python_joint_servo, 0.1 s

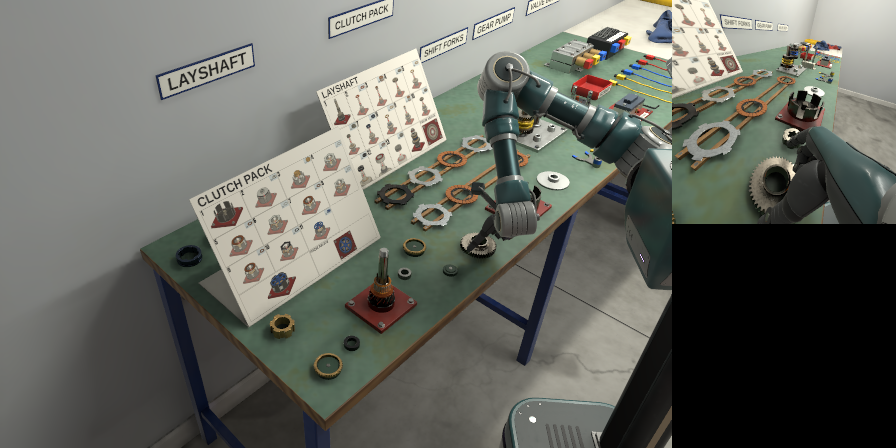R joints 112 24 -130 130 -85 99 51, 365 -178 41, 38 -26 -89, -55 -83 1, 72, tips 15 -12 123, 15 106 123, 6 44 74, -10 40 66, -21 39 59. Torso joints 650. Base. Camera 610 920 930, 8 -78 -62, -100 -10 -1
arm.servo_j([1.951, 0.412, -2.272, 2.263, -1.480, 1.723, 0.881])
arm.gripper.move(0.072)
arm.move_thumb(0.015, -0.012, 0.123)
arm.move_index(0.015, 0.106, 0.123)
arm.move_middle(0.006, 0.044, 0.074)
arm.move_ring(-0.010, 0.040, 0.066)
arm.move_little(-0.021, 0.039, 0.059)
torso.move(0.650)
base.move(0.000, 0.000, 0.000)

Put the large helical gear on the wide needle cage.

arm.servo_j([1.942, 0.410, -2.277, 2.259, -1.492, 1.718, 0.886])
arm.gripper.move(0.071)
arm.move_thumb(0.015, -0.010, 0.124)
arm.move_index(0.015, 0.104, 0.124)
arm.move_middle(0.006, 0.044, 0.073)
arm.move_ring(-0.010, 0.040, 0.065)
arm.move_little(-0.021, 0.040, 0.059)
